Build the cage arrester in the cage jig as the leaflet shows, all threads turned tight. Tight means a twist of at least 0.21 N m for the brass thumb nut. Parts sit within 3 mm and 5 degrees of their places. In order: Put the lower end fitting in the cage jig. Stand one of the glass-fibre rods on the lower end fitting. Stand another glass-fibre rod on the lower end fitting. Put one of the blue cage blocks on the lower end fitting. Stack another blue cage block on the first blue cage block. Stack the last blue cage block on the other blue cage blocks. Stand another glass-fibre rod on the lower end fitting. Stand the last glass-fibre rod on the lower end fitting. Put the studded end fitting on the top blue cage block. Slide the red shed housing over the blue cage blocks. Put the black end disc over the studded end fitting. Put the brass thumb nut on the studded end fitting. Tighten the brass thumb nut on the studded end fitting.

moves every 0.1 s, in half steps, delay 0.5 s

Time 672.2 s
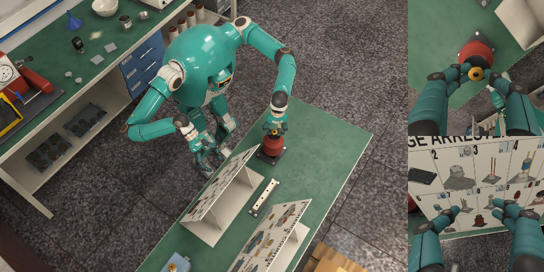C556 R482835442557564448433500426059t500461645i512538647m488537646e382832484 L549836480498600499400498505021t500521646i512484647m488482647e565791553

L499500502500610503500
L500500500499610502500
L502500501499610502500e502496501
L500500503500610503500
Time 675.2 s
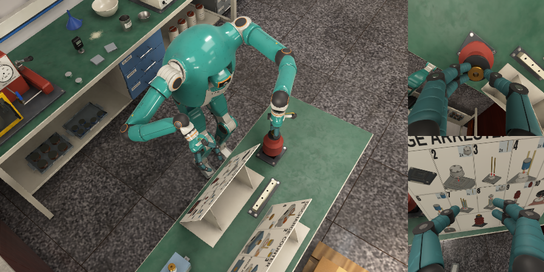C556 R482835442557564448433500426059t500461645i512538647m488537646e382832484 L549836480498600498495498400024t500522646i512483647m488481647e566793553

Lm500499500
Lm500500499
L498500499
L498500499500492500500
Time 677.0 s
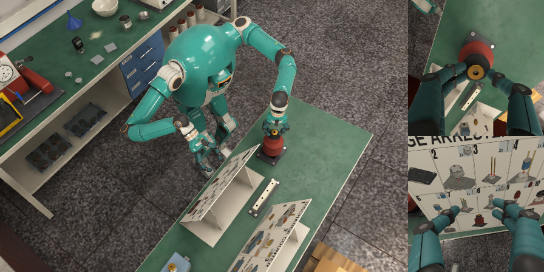C556 R481835442557564449433500426059t500461645i512538647m488537646e382832484 L549836480498600498600502495036t500527646i512475647m488474646e566793553

L500498500498390499500
L500500500500390500500
L502500501500390500500e502496501
L500500500501392498500
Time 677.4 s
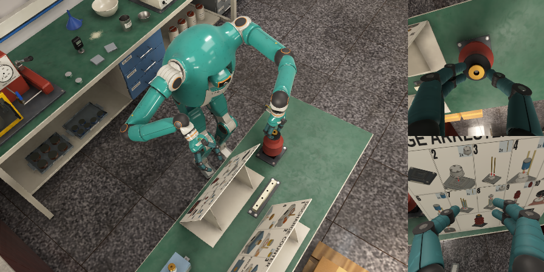C556 R481835442557564448433500426059t500461645i512538647m488537646e382832484 L549836480498600499572502570036t500527646i512475647m488474646e566793553

L500498500500390497500
L500502500500390497500
L500500500500392500500e502496501
L500500500500390500500
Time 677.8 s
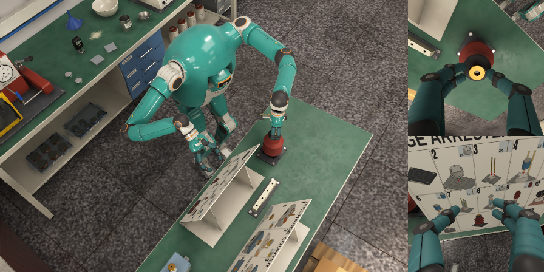C556 R481835442557564449433500426059t500461645i512538647m488537646e382832484 L549836480498600498508502600036t500527646i512475647m488474646e566793553

L500500500500390497500
L500500500501390498500
L500500500501390498500e499494502
L500500500500392497500
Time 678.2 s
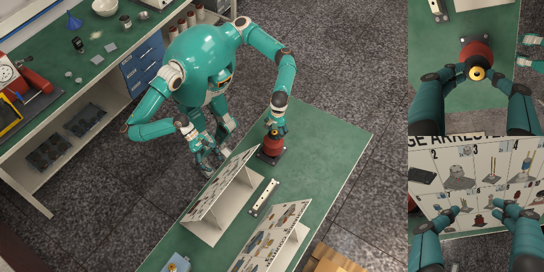C556 R481835442557564448433500426059t500461645i512538647m488537646e382832484 L549836480498600498426500567036t500527646i512475647m488474646e566792553

L500498500500390497500
L500500500500398500500
L500502500500436500500
L500500500500476500500
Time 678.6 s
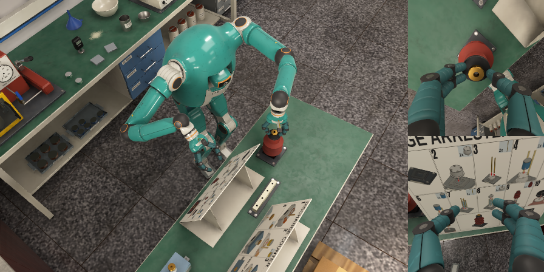C556 R481835442557564449433500426059t500461645i512538647m488537646e382832484 L549836480498600498400498490036t500527646i512475647m488474646e566792553

hold
Lt500495500i500504500m500504500
L500500500t500494500i500505500
Lt500494500i500505500m500504500
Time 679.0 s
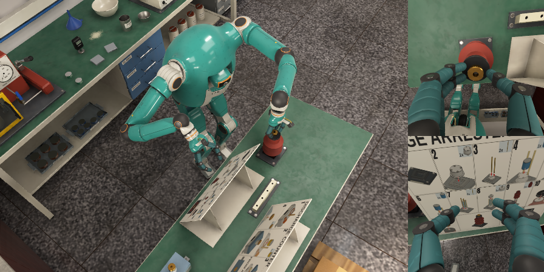C556 R481835442557564448433500426059t500461645i512538647m488537646e382832484 L549836480498600498437497422036t500527646i512475647m488474646e566792553

Lt500494500i500505500m500504500
Lt500494500i500505500m500504500
Lt500499499i500505500m500504500
Lt500497499i500501500m500501500
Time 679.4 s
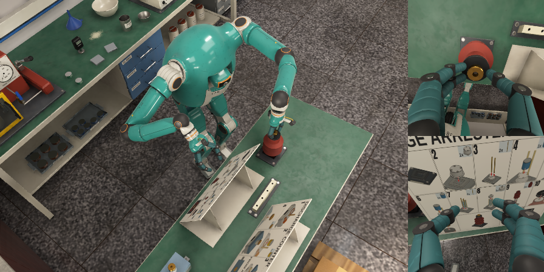C556 R481835442557564448433500426059t500461645i512538647m488537646e382832484 L549836480498600498446497416035t500527646i512475647m488475646e566792553

Lt500494498i500503499m500503499
Lt500489496i500505497m500505498
Lt500489496i500506497m500506498
Li500507498m500507498
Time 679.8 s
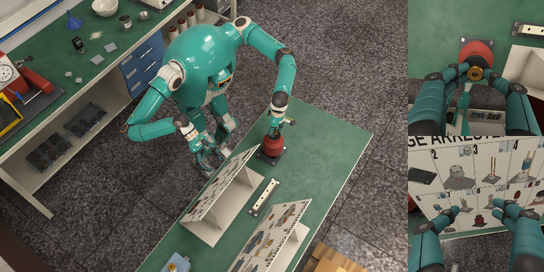C556 R481835442557564448433500426059t500461645i512538647m488537646e382832484 L549836480498600498445497416023t500520646i512481647m488479647e566792553

hold
hold
L499500502500546500500
L497500500500592500500e500496500
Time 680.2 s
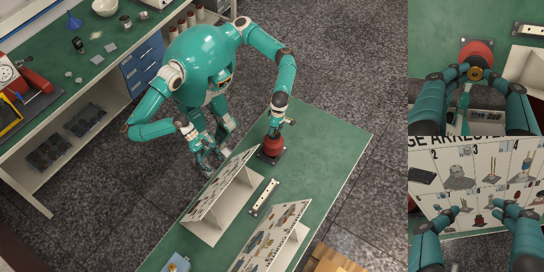C556 R481835442557564449433500426059t500461645i512538647m488537646e382832484 L549836480498600498445497416022t500520646i512481646m488479646e566792553

L497500500499608502500
L497500500500608503500
L498500503500610503500
L498500503499612502500e503498502
L498500503499610502500
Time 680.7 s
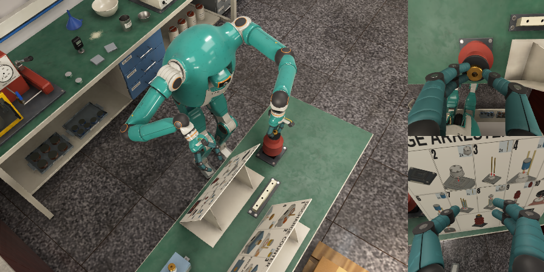C556 R482835442557564449433500426059t500461645i512538647m488537646e382832484 L549836480498600498427497431021t500519645i512482647m488480646e566792553

L498500503500608500500
L500502503500610503500
L500500503500610503500
L500500503500610503500e503496502
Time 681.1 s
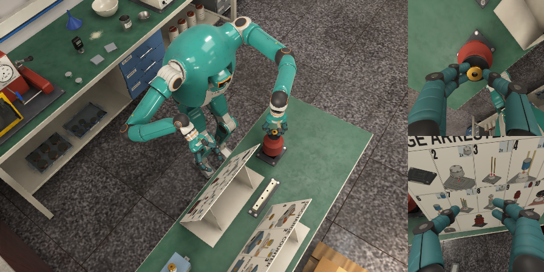C556 R482835442557564449433500426059t500461645i512538647m488537646e382832484 L548836481498600498400498506021t500519645i512482647m488480646e566792553

L500500503500610500500
L502500504500608500500
L502500504500610503500
L503500502500610503500
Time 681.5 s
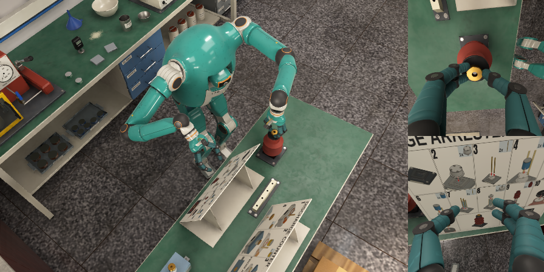C556 R481835442557564448433500426059t500461645i512538647m488537646e382832484 L548836481498600498436500577021t500519645i512482647m488480646e567792554

L503500502502610501500e498496499
L503500502502610501500
L503500500500608500500
L503502500500608500500
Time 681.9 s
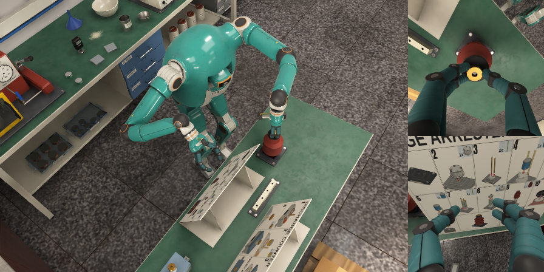C556 R481835442557564449433500426059t500461645i512538647m488537646e382832484 L548836482498600498513502599021t500519645i512482647m488480646e567792554

L503500500502610501500
L504500498500610503500e498496499
L502500497499610502500
L501500498499610502500
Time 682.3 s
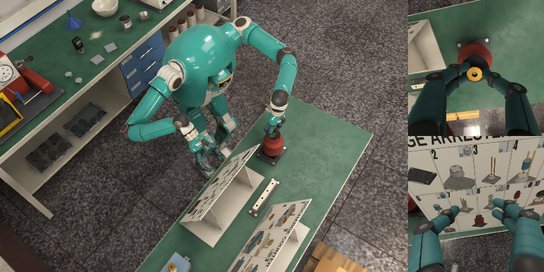C556 R481835442557564448433500426059t500461645i512538647m488537646e382832484 L549836482498600498582503558021t500519645i512482647m488480646e568792554

L500500497500610500500
L500500497500608500500
L500500497499610502500e497494498
L500500497499612502500
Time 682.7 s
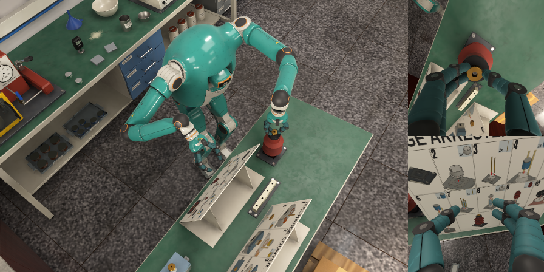C556 R481835442557564449433500426059t500461645i512538647m488537646e382832484 L550836481497600498598502480021t500519645i512482647m488480646e567793554

L498500499500602500500
L498502499500564500500
L498500499500522500500
L500500500500504500500
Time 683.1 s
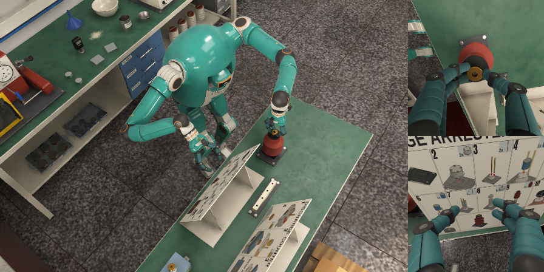C556 R481835442557564449433500426059t500461645i512538647m488537646e382832484 L550836481498600498561500421021t500519645i512482647m488480646e567793554

hold
Lt500493498i500505498m500506498
Lt500498499i500502499m500502499
Lt500501500i500499500m500499500
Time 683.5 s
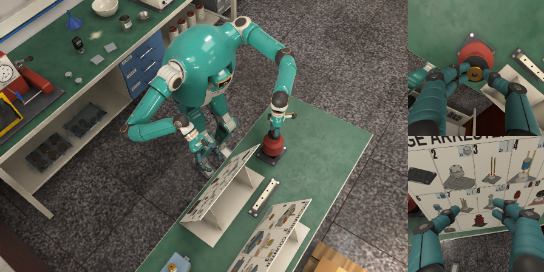C556 R481835442557564448433500426059t500461645i512538647m488537646e382832484 L549836480498600498497498400021t500519645i512482647m488480646e566793553

Lt500502500i500498500m500498500
Lt500503500i500496500m500496500
Lt500504500i500495500m500495500
Lt500505500i500494500
Li500496500m500498500
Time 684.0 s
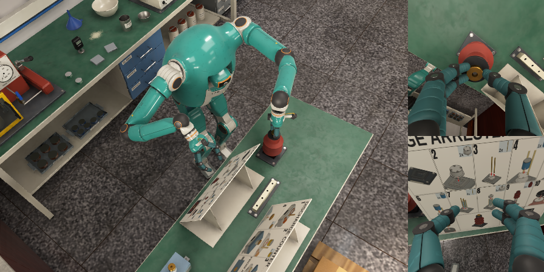C556 R481835442557564449433500426059t500461645i512538647m488537646e382832484 L549836480498600498495498400022t500520646i512482647m488479646e566793553

hold
hold
hold
hold
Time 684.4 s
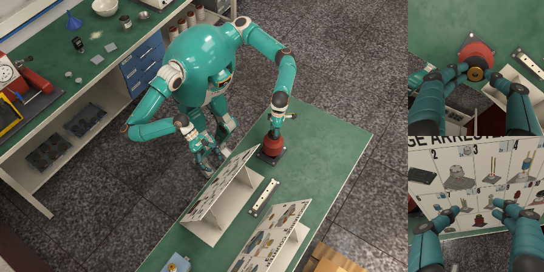C556 R482835442557564448433500426059t500461645i512538647m488537646e382832484 L549836480498600498495498400030t500524646i512478647m488475646e566793553

L498500499500492500500
L497500500500454500500
L497500500500414500500
L500500500501394498500e500496500
L500500500501390498500
L500500500500390497500
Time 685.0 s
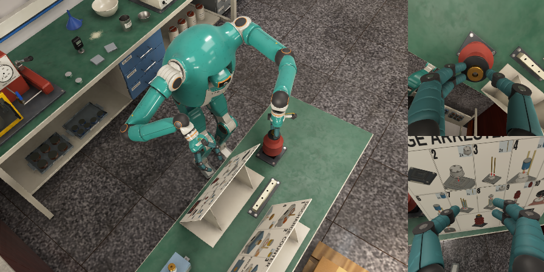C556 R482835442557564448433500426059t500461645i512538647m488537646e382832484 L549836480498600498496498400035t500527646i512474647m488474646e566793553

L500500500500390497500
L500500500500390500500e500496503
L500500500500392500500
L500500500501390498500
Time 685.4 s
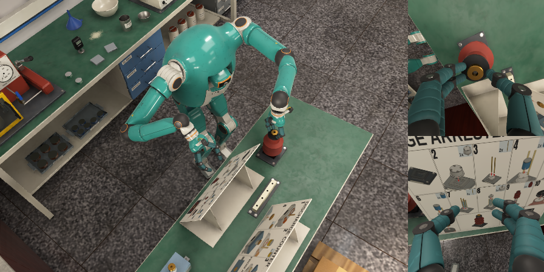C556 R482835442557564449433500426059t500461645i512538647m488537646e382832484 L549836480498600498556500417035t500527646i512474647m488474646e566793553

L500502500501390498500
L500500500500390497500e502496501
L500500500500392497500
L500500500500390500500
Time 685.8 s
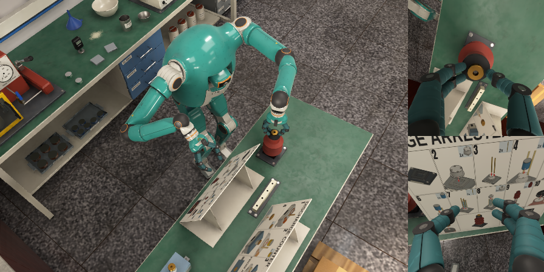C556 R482834442557564448433500426059t500461645i512538647m488537646e382832484 L549836480498600498599502484035t500527646i512474647m488474646e566793553

L500498500500390500500
L502500501501390498500e500496500
L500500500500390497500
L500500500500390497500
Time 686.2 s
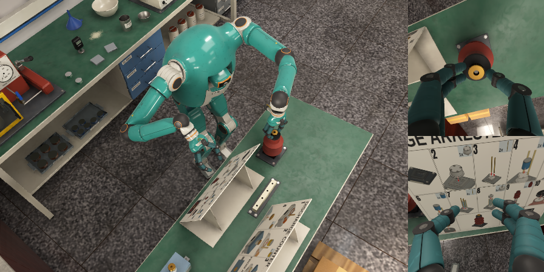C556 R481835442557564449433500426059t500461645i512538647m488537646e382832484 L549837480499600498579502562035t500527646i512474647m488474646e566793553

L500500500500392500500
L500500500500390500500e500496503
L500500500500390497500
L500500500500390497500
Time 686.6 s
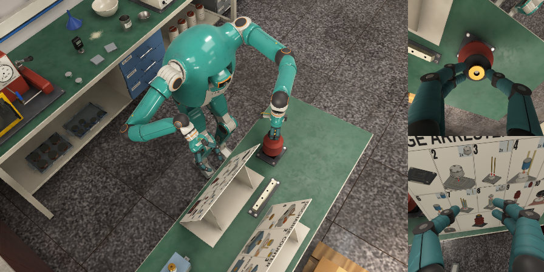C556 R482835442557564449433500426059t500461645i512538647m488537646e382832484 L549836480498600499508502600035t500527646i512474647m488474646e566792553

L500502500500392500500
L500500500500390500500e502496501
L500500500501392498500
L500498500500392497500
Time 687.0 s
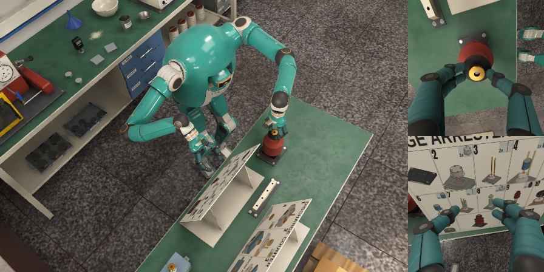C556 R482834442557564448433500426059t500461645i512538647m488537646e382832484 L549836480498600498432500574035t500527646i512474647m488474646e566792553

L500500500500392497500
L500500500501390498500
L500500500500398500500e500494500
L500500500500434500500
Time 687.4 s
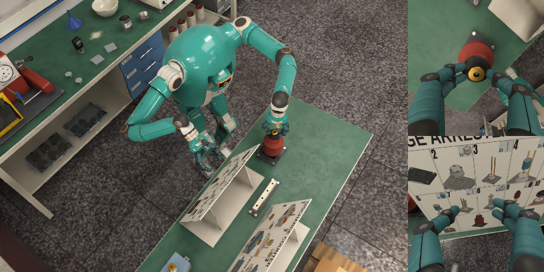C556 R482835442557564449433500426059t500461645i512538647m488537646e382832484 L549837480498600498400498500035t500527646i512474647m488474646e566792554

hold
hold
Lt500495500i500504500m500504500
Lt500494500i500505500m500505500
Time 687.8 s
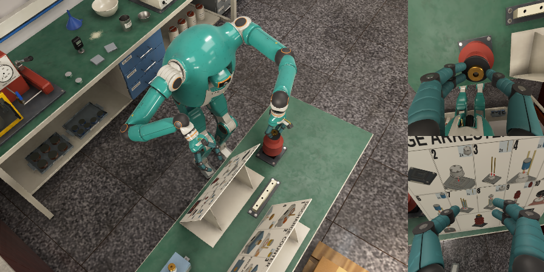C556 R482835442557564448433500426059t500461645i512538647m488537646e382832484 L549836480498600498430497428035t500527646i512474647m488474646e566792553

Li500505500
Lt500494500i500505500m500505500
Lt500499500i500505500m500505500
Li500505500
